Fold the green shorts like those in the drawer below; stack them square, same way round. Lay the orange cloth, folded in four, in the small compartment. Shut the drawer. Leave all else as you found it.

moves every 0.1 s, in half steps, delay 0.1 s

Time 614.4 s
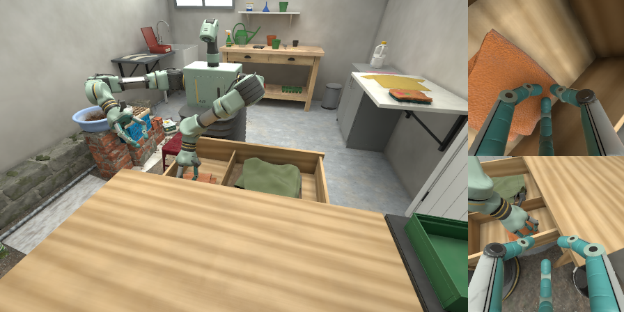C534 R407604427564564458426538445044t500470647i526515647m474515647e336576513 L447652422484591463464460416015t500516647i514492646m486492647e513557440

L509488541
L510494553
L510500559
L508506552
L507512539
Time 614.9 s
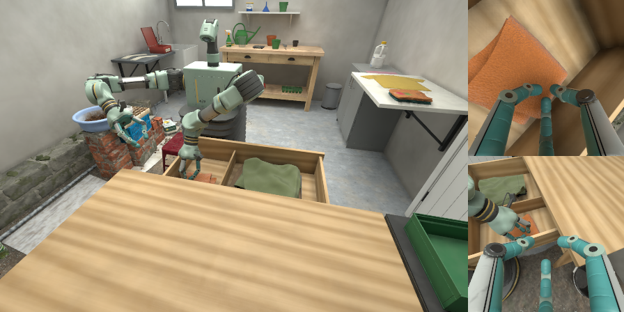C534 R407604427564564458426538445044t500470647i526515647m474515647e336576513 L448651432484591463464459416015t500516647i514492646m486492647e512555441

L505516523
L505516513
L504512509
L504508507
L507504511
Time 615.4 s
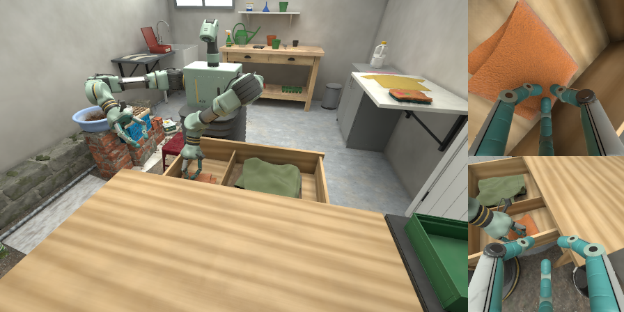C534 R407604427564564458426538445044t500470647i526515647m474515647e336576513 L449655435484591463464460416015t500516647i514492646m486492647e511557440

L509502512
L511500514
L512498516
L511498514
L509498514
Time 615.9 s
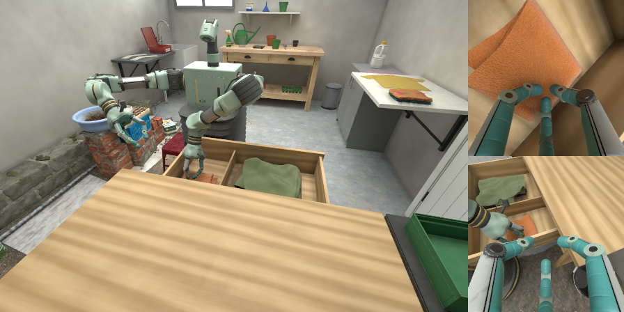C534 R407604427564564458426538445044t500470647i526515647m474515647e336576513 L451655438484591463464460416015t500516647i514492646m486492647e511558440

hold
hold
hold
hold
L502492502e497492503
L502486502
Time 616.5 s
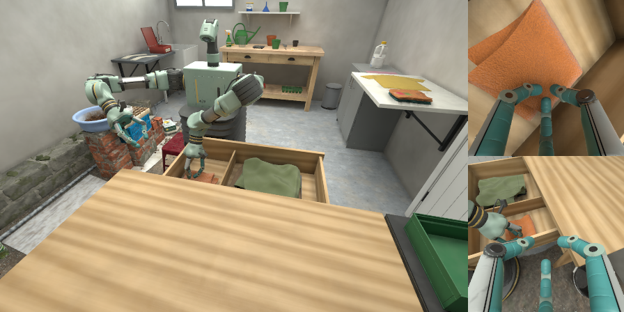C534 R407604427564564458426538445044t500470647i526515647m474515647e336576513 L451655439484591463464460416015t500516647i514492646m486492647e511557440

L502478502
L502470500
L503458497
L503448495498500500500
L507438494
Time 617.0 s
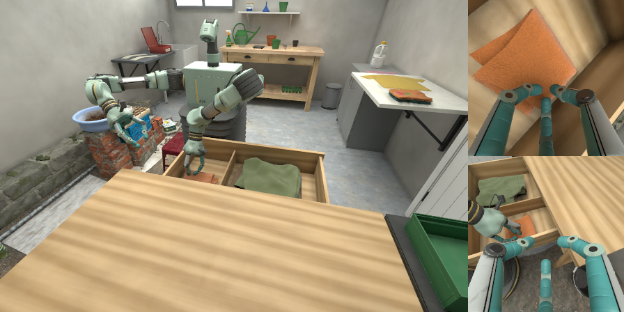C534 R407604427564564458426538445044t500470647i526515647m474515647e336576513 L451649438484591463464459416015t500516647i514492646m486492647e513552441

L512430491496500501500
L519420485497500503500e538440522
L525416482495500503500t500503500i503498500m497498500e547438524
L532414476495500503500
L537418473494498501500t500504500i503498500m496498500
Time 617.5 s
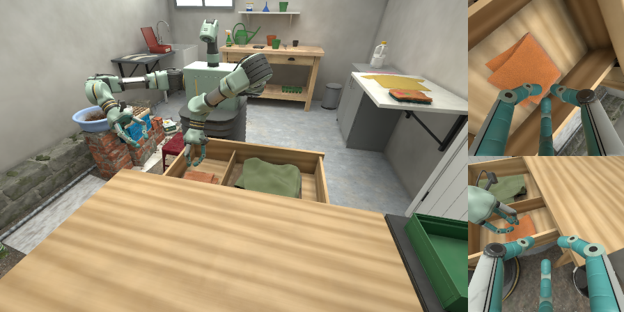C534 R407604427564564458426538445044t500470647i526515647m474515647e336576513 L455632435483590460465456417019t500518647i515491646m485491646e521539446

L545424465492496502500t500503500i503498500m497498500
L553430461491494504500t500504500i504498500m496498500
L562436455489494505500t500504500i504498500m496498500
L571440451489494505500t500504500i504498500e582474528
L577448450488494503500t500505500i504498500m496498500
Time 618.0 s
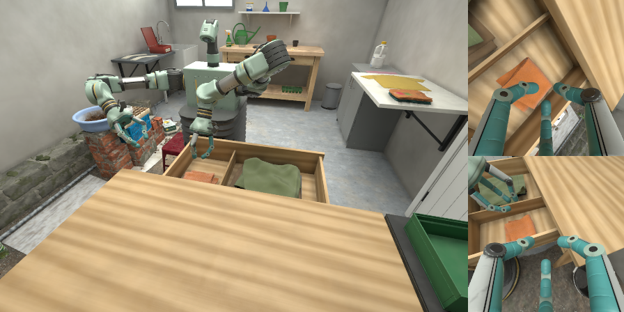C534 R407604427564564458426538445044t500470647i526515647m474515647e336576513 L466618426482587453469450419031t500524647i520488646m480488646e538531451

L581454449488494503500i504498500m496498500
L579464453491494504500t500505500i504497500m495497500
L576470456491494504500i504498500e586524517
L573478463491492504500t500505500i505497500m496497500e577530515
L569482468490492502500m497498500e571534513
